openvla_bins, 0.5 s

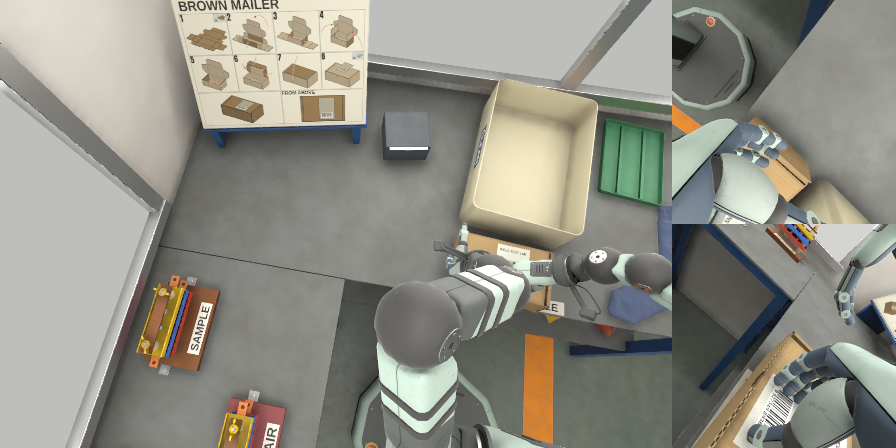R 404 146 921, -6 45 89, -97 -24 6, 40, tips 13 13 104, 18 65 105, 3 66 105, -11 66 102. L 259 42 857, 14 -64 75, 9 -75 -65, 76, tips 12 5 105, 18 -83 105, 3 -84 105, -11 -83 102. Base. Camera 1827, 0 -33 -94

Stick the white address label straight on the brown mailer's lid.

136 122 106 128 128 128 146 128 125 128 128 131 128 128 131 128 128 131 128 128 128 128 128 128 128 241 128 128 128 128 128 128 128 128 128 128 128 128 128 128 128
